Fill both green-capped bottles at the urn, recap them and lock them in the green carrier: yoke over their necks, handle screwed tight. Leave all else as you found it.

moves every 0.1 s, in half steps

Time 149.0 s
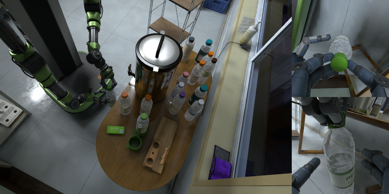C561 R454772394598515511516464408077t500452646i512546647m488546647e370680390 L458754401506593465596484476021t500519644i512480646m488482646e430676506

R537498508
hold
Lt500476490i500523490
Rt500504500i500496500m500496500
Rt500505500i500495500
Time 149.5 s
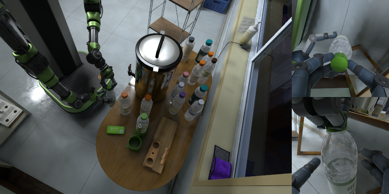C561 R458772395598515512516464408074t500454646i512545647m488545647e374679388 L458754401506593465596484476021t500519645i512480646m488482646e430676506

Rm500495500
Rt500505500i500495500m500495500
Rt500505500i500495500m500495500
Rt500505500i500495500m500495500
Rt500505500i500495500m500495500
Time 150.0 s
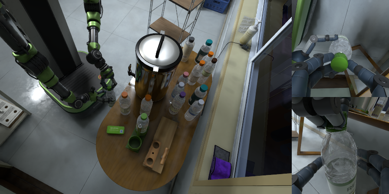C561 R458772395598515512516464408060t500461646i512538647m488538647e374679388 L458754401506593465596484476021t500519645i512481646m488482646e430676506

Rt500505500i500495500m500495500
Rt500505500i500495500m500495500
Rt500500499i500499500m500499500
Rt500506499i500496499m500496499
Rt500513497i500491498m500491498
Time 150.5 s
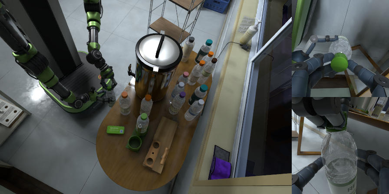C561 R458772395598515512516464408055t500463645i512535647m488535647e374679388 L458754401506593465596484476021t500519645i512481646m488482646e430676506

Rt500518496i500487497m500487497
hold
Rt500517497i500486498m500487498
Rm500487498
hold
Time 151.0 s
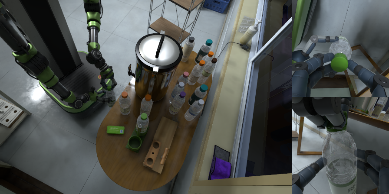C561 R458772395598515512516464408051t500466645i512534646m488534646e374679388 L458754401506593465596484476021t500519645i512481646m488482646e430676506

hold
L500500500499484506500
L500500500497470510500
L500500500497458515500
L500500503495456517500
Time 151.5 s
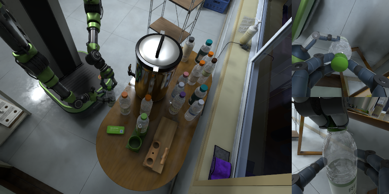C561 R458772395598515512517464408050t500467645i512534647m488534647e375679388 L459754401506593464599490492021t500519645i512481645m488482646e431677505

L500500503497454518500
L500500503497454518500
L498498501497454518500
L498500501498448520500
L500500503494428528500
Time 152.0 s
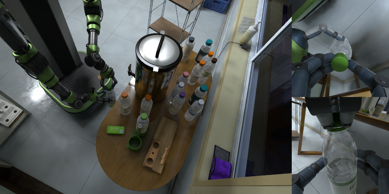C561 R458772395598515512517463409050t500467645i512534647m488534647e375679388 L459754402506593464596504527020t500519645i512481645m488483646e431678500

L498500504493404536500
L498500504491388543500
L495500504491382546500
L497500502492382547500
L497500502492382547500
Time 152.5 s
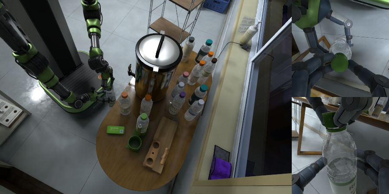C561 R458772395598515512517463408050t500466645i512533647m488534647e374679388 L458754402507592463540532586020t500519645i512481645m488483646e430679492

L497498502492382547500
L497500502491382546500
L496498501491382546500
R500498500 L496498501491382546500
L494498499491380546500
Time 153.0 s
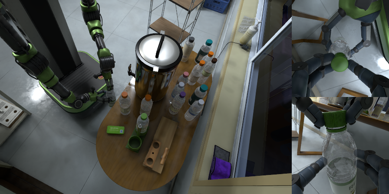C561 R458772395598515512516463408050t500466645i512533647m488534647e374679388 L458754402509593463457537583020t500520645i512481645m488483646e430680487

L496500501489380547500
L496500498489380547500
L497498500488382546500
L498498497488382546500
L498498497488382546500
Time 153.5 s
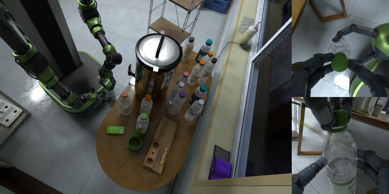C561 R458772395598515512516464408050t500466645i512534647m488534647e374679388 L457754402510593465401512503020t500520645i512481645m488483646e425679491

L498498497489382547500
L499498498489382547500
L499498498489380544500
L500498497489380544500
L502498499488380543500
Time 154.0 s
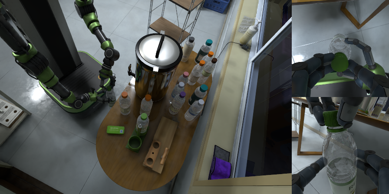C561 R458772395598515512516464408050t500467645i512534647m488534647e374679388 L457754401508594467437479425020t500520645i512481645m488483646e419677500

L502498499488384543500
L502498499490400536500
L502498499491420527500
L502500499493434523500
L500500500495442519500
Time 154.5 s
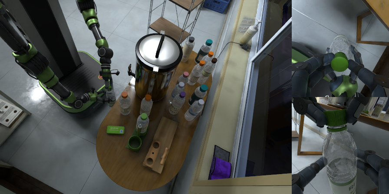C561 R458772395598515512517464408050t500466645i512534647m488534647e374679388 L458753401507594467498467406020t500520645i512481645m488483646e418674508

L500498500496460514500
L499498498
hold
hold
hold
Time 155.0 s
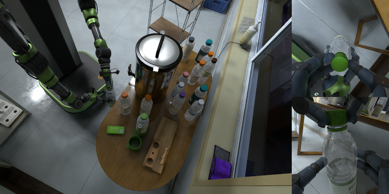C561 R458772395598515512517464408050t500466645i512534647m488534647e374679388 L458753401507594466517465408020t500520645i512481645m488483646e420674510

L500500500499500498500t500480492i500517493m500516494
Lt500493498i500506498m500506498
Lt500501500i500499500m500499500
Lt500502500i500498500m500498500
Lt500503500i500497500m500497500
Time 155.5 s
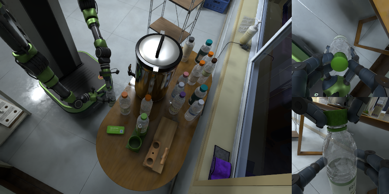C561 R458772395598515512516464408050t500466645i512534647m488534647e374679388 L458753401508594466517465408025t500522645i512478646m488480646e420674510

Lt500503500
hold
hold
L498500501500504500500t500503500i500497500m500495500
L500500503502516496500t500504500i500496500
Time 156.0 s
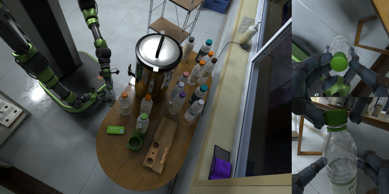C561 R458772395598515512516464408050t500466645i512534647m488534647e374679388 L458753401507594466516465408032t500525645i512476646m488477646e420674510

L498500504504532489500i500496501m500495500
L498500501505556478500i500498501
L497498500506576469500
L499498498507594464500
L499496498509608460500
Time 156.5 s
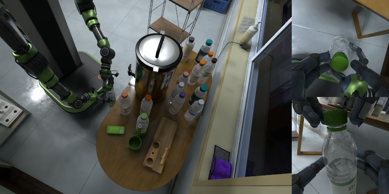C561 R458772395598515512516464408050t500466645i512534647m488534647e374679388 L457754402509594466464471411038t500528645i512473647m488473646e417675506

L498498501509616457500
L498498501511620456500
L500500503511620456500
L500500503512622454500
L501502504512622454500
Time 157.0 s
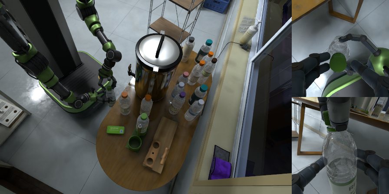C561 R458772395598515512516464408050t500466645i512534647m488534647e374679388 L457753402510593464403500474038t500528645i512473647m488473646e421678496

L501502504512622454500
L502500503512620454500
L501500502514620453500
L501500502514620453500
L501500502513620452500
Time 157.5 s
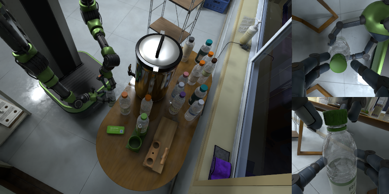C561 R458772395598515512516464408050t500466645i512534647m488534647e374679388 L457754402509592463425531559038t500528645i512473647m488473646e428679489

L501498502511620453500
L503498500511620453500
L502498499512618454500
L502498499512618454500
Rt500514497i500486496m500486497 L500498500511618453500
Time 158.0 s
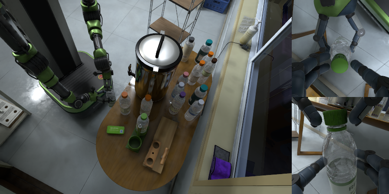C561 R458772395598515512516464408050t500466645i512534647m488534647e374679388 L458754402507593463511536592038t500528645i512473647m488473646e430680488

L501498502511620453500
L500498500511620453500
L500498500511620453500
L500498500509620454500
L500498500509620454500
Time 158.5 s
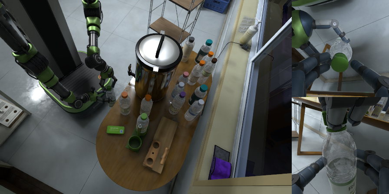C561 R458772395598515512516464408050t500466645i512533646m488533646e374679388 L458753402506593464588512546038t500528645i512473647m488473646e431679496

L500498500509620454500
L499498498508620453500
L497500500506598462500
L498500501503560478500
L498500501500524490500
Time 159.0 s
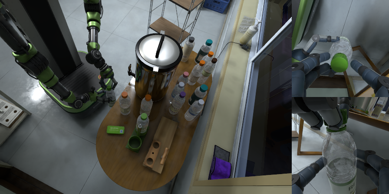C561 R458772395598515512516464408050t500466645i512533646m488533646e374679388 L458753402506594465596486478038t500528645i512473647m488473646e430676506

hold
Lt500492500i500508500m500508500
Lt500497500i500502500m500501500
Lt500489497i500509498m500508498
Lt500496500i500505500m500504500
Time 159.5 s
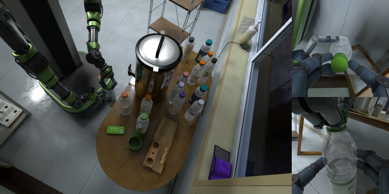C561 R458772395598515512516464408050t500466645i512533646m488533646e374679388 L458753402506593465596485477026t500521644i512478646m488478646e430676507

hold
Lt500500501i500501500m500500501
Lt500488496i500509497m500507498
Lt500478490i500517493m500515494
Lt500474487i500521492m500519492
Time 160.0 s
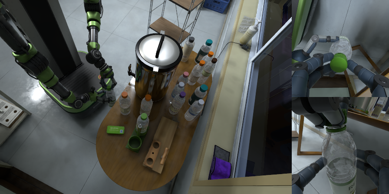C561 R458772395598515512516464408050t500466645i512533646m488533646e374679388 L458754402506593465596485477022t500519644i512480646m488480646e430676507

Lt500476488
L500498500499478508500t500476488i500523491m500520492
L500498503494438525500t500476489
L500498503492402537500
L500498503489380544500
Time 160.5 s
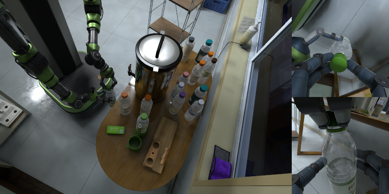C561 R458772395598515512517463408050t500466645i512533646m488533646e374679388 L458754402506593463599500515021t500518644i512480646m488481646e431677503

L500498503491376546500
L500498503490374549500
L497498502490374549500
L497498502490374549500
L497498502492376550500
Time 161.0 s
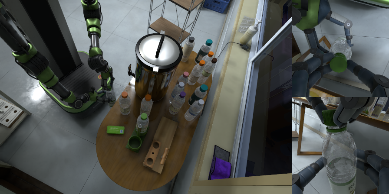C561 R458772395598515512516464408050t500466645i512533646m488533646e374679388 L458754402507592462550529581021t500518644i512480646m488481645e430679492

L498498501492376550500
L497496500490376549500
L497496500490376549500
L497496500490376549500
L498498501490374549500
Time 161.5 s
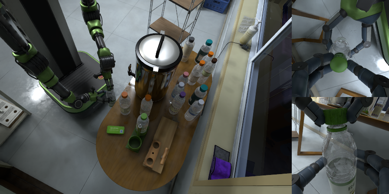C561 R458772395598515512517464408050t500466645i512533646m488533646e374679388 L458753402509592463446536576021t500518644i512480646m488481645e429680488

L498498501490374549500
L497496500489374550500
L497496500489376550500
L497496500489376550500
L497496500487376548500
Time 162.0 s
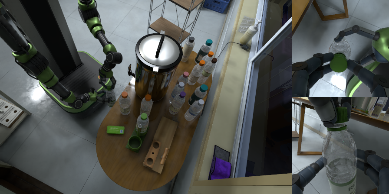C561 R458772395598515512517464408050t500466645i512533646m488533646e374679388 L457753402510593465400509496021t500518644i512480646m488481645e425679492

L497496500487374548500
L497496500487374548500
L499496498487374548500
L500496500487374548500
L500496500488374546500
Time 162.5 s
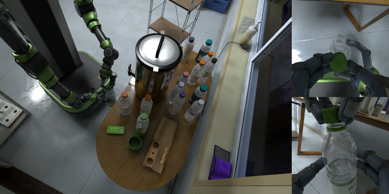C561 R458772395598515512517464408050t500466645i512533646m488533646e374679388 L457753402508594467448475418021t500518644i512480646m488481645e418676501

L498496501488390540500
L500498503491416530500
L501498502492440522500
L500500500495452517500
L500500500496456514500
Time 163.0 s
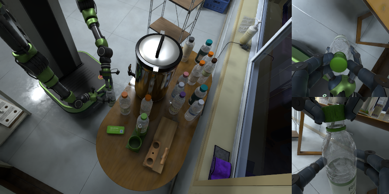C561 R458772395598515512516463408050t500466645i512533646m488533646e374679388 L458753402507594466506466406021t500518644i512480646m488481645e418674509

L498500501496458514500
L498494501496468511500
L497488502
L498488504
hold
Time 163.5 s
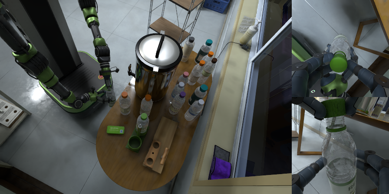C561 R458772395598515512516464408050t500466645i512533646m488533646e374679388 L458751402507594466524465410021t500518644i512480646m488481645e420673512

L500498503500498500500
L500498500
hold
hold
L499474508500502500500
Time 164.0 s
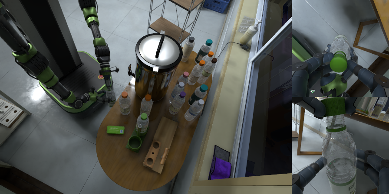C561 R458772395598515512516464408050t500466645i512533646m488533646e374679388 L458751402508594466525465410021t500518644i512480646m488481645e420673512

R501498502501500502500 L499448518502504496500
R510494513507498505500 L509422524504512486500
R520488525513496510500 L519410523508522478500
R532482541521494517500 L528404519510528471500
R541480552527492522500 L534400517512532470500
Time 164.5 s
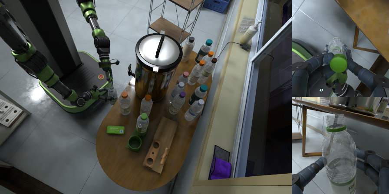C561 R462771399597521515521473406050t500466645i512533646m488533646e372679390 L461734407516594469509467406021t500518644i512480646m488481645e415670517

R547476559530490525500 L534400517513532469500
R551474561531490526500 L537398517513532469500
R551474561531490526500 L539402517512532467500
R551474561533490525500 L543406519512532467500
R551476561533490525500 L549416520512532467500
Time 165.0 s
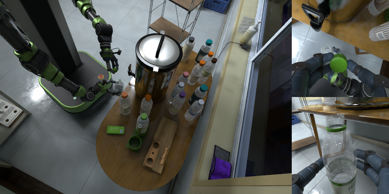C561 R473766413590533528530500404050t500466645i512533646m488533646e375679391 L470713411531591472479477405021t500518644i512480646m488481645e409670516

R551476561533490525500i500488498 L556426519513532469500
R548474554529492523500 L566442522513532469500
R545472543525492521500 L574458523513530469500
R540470524517494515500 L583478523513530469500
R536470510 L587496520512528470500
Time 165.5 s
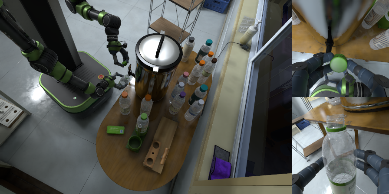C561 R483760422582540540533523408050t500466645i512533646m488533646e386677391 L486703415545585471454494411021t500518644i512480646m488481645e406672505

R523478500504498502500 L583508508508520478500
L567512495
L542508492502504496500
L519504495
hold
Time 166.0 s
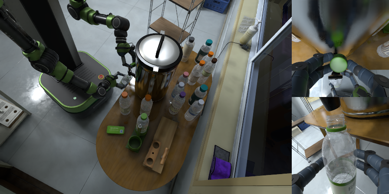C561 R485758422582540541533524409050t500466645i512533646m488533646e387677391 L497705415549582470447500415021t500518644i512480646m488481645e410676495

hold
hold
hold
R499498498500500503500 L496516501t500476489i500524490m500519493
R499498498497500505500 L491530502
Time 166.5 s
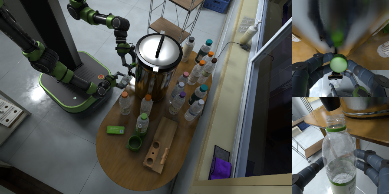C561 R485758422582541541533524409050t500466645i512533646m488533646e387677391 L497706415549582470448500415021t500518644i512480646m488481645e410676495

L490542503
L490538503
L481524508
L470508514
L463502517
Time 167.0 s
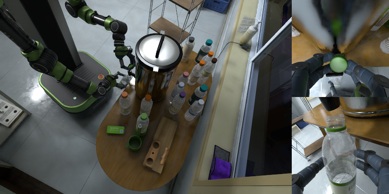C561 R485758422581543540533524408050t500466645i512533646m488533646e386677391 L494712416549582470448500415021t500518644i512480646m488481645e406674498

L460502517
L463508514
L467512513
L470518514
L472522512
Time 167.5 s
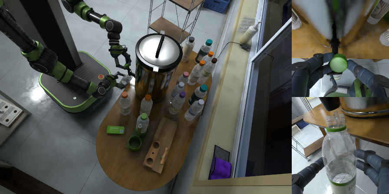C561 R485758422581543540533524408050t500466645i512533646m488533646e386677391 L486714419549582470447500415021t500518644i512480646m488481645e401671504

L475526510
L479528509
L487520506
L488508504
L473498511
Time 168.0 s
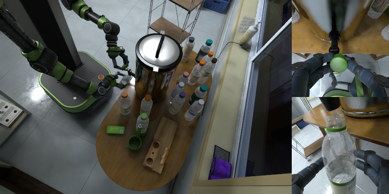C561 R485758422581543540533523408050t500466645i512533646m488533646e386677391 L483719421549582470448500415021t500518644i512480646m488481645e398669507

L452496520
L438508529
L440526530
L463554524
L490572513
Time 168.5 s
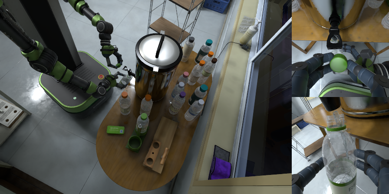C561 R485758422581543540533523408050t500466645i512533646m488533646e386677391 L472724426549582470448500415021t500518644i512480646m488481645e394663517

L522558498
L538532487
L534508485
L519500492
hold
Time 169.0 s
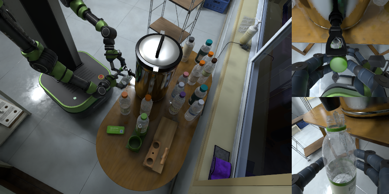C561 R485758422581543540533523408050t500466645i512533646m488533646e386677391 L478730425549582470448500415021t500518644i512480646m488481645e395666511

hold
hold
hold
hold
hold
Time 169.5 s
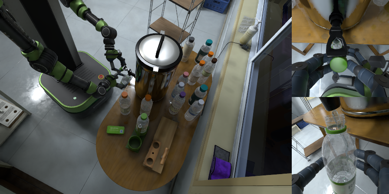C561 R485758422581543540533523408050t500466645i512533646m488533646e386677391 L478730425549582470448500415021t500518644i512480646m488481645e395666510

hold
hold
hold
hold
hold
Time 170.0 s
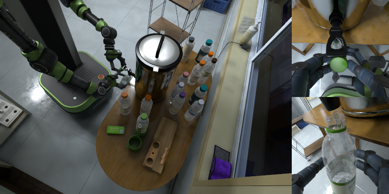C561 R485758422581543540533523408050t500466645i512533646m488533646e386677391 L478730425549582470448500415021t500518644i512480646m488481645e395666510

hold
hold
hold
hold
hold
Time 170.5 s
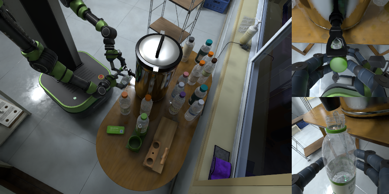C561 R485758422581543540533523408050t500466645i512533646m488533646e386677391 L478730425549582470448500415021t500518644i512480646m488481645e395666510

hold
hold
hold
hold
hold
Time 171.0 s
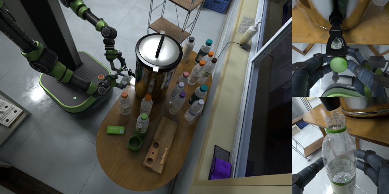C561 R485758422581543540533523408050t500466645i512533646m488533646e386677391 L478730425549582470448500415021t500518644i512480646m488481645e395666510

hold
hold
hold
Lt500477490
hold
